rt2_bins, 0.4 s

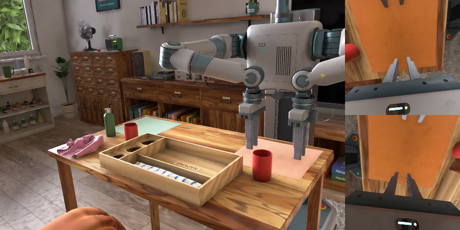R 453 51 27, 0 0 -100, 100 0 0, 30. L 454 225 28, 0 0 -100, -100 0 0, 30. Base. Camera 1415 495 460, -73 -63 -28, -64 77 -6

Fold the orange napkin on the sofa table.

0 128 127 126 128 128 128 195 129 128 126 128 128 128 195 128 128 128
